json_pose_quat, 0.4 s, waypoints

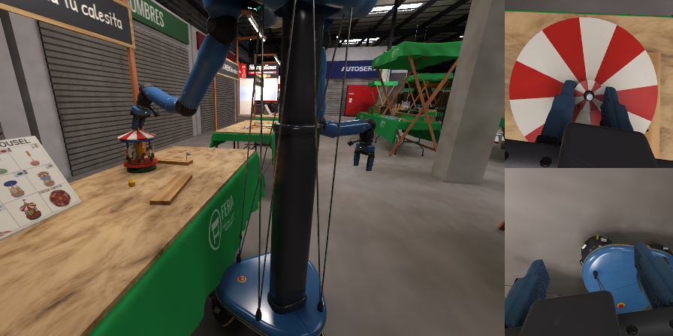R 42 -562 816, 0 0 -100, -98 18 0, 94. L 629 559 1013, 33 34 -88, 70 -71 0, 31. Base. Camera -838 506 1168, 87 -39 -28, -41 -91 1
{"right": {"position": [0.042, -0.562, 0.816], "rotation": [0.002, 0.641, -0.768, 0.000], "gripper": 0.094}, "left": {"position": [0.629, 0.559, 1.013], "rotation": [0.095, -0.897, -0.368, -0.225], "gripper": 0.031}, "base": [0.000, 0.000, 0.000]}

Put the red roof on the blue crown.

{"left": {"position": [0.629, 0.559, 1.006], "rotation": [0.095, -0.897, -0.368, -0.226], "gripper": 0.046}}
